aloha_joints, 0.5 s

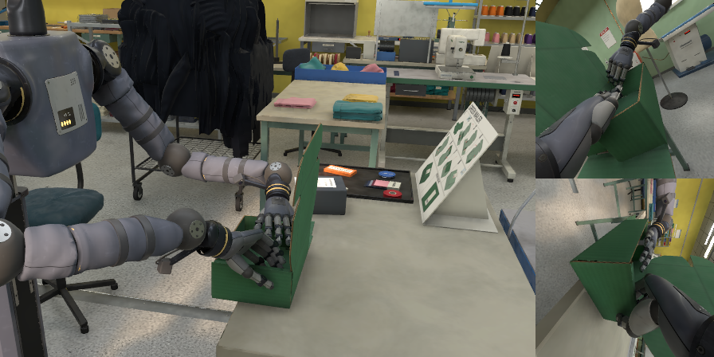R joints 49 48 -74 104 -138 26 142, 573 -119 53, 72 -1 -69, 3 100 2, 17, tips 14 32 123, 20 65 125, 3 62 125, -13 59 122, -27 60 110. L joints 27 20 -22 73 89 -72 -69, 537 84 10, -1 -47 -88, -24 86 -45, 27, tips 51 -105 74, 26 -141 100, 4 -153 102, -18 -145 98, -40 -122 86. Torso joints 701. Base. Camera 712 -1015 591, -15 93 -34, 99 17 2
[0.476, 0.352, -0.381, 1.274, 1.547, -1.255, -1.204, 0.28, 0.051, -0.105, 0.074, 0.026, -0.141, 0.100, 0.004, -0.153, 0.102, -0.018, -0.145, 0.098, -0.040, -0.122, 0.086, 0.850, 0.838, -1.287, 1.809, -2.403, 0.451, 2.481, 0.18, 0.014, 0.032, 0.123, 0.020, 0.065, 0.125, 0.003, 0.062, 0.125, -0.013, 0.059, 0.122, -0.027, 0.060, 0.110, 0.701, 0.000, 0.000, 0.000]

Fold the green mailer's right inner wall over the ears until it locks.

[0.471, 0.329, -0.371, 1.200, 1.574, -1.257, -1.275, 0.28, 0.051, -0.105, 0.074, 0.027, -0.141, 0.100, 0.004, -0.153, 0.102, -0.018, -0.145, 0.098, -0.041, -0.123, 0.085, 0.842, 0.809, -1.315, 1.731, -2.374, 0.419, 2.444, 0.02, 0.018, 0.058, 0.113, 0.020, 0.049, 0.120, 0.004, 0.052, 0.121, -0.012, 0.054, 0.120, -0.027, 0.060, 0.110, 0.699, 0.000, 0.000, 0.000]
